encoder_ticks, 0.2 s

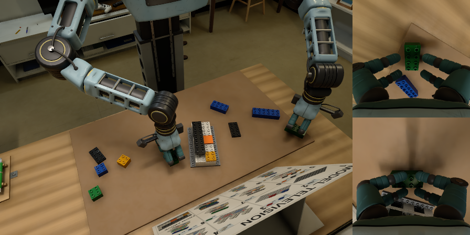R joints 58 40 -84 89 -115 75 47, 471 -183 20, 0 0 -100, -100 -6 0, 12, tips 19 -14 109, 19 15 109, -19 13 109, -19 -14 109. L joints 73 34 -97 62 -95 68 -32, 563 256 35, 0 0 -100, 49 -87 0, 35, tips 19 26 110, 19 -26 110, -19 -26 110, -19 26 110. Torso joints 740. Base. Camera 879 -294 682, -62 22 -75, 39 92 -5
2711,2507,1091,3063,745,2902,2585,12,19,-14,109,19,15,109,-19,13,109,-19,-14,109,2876,2439,939,2748,968,2821,1687,35,19,26,110,19,-26,110,-19,-26,110,-19,26,110,740,0,0,2048

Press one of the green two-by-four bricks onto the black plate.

2716,2513,1094,3074,749,2911,2587,12,19,-14,110,19,14,109,-19,14,109,-19,-14,109,2876,2439,939,2748,968,2822,1687,35,19,26,110,19,-26,110,-19,-26,110,-19,26,110,740,0,0,2048
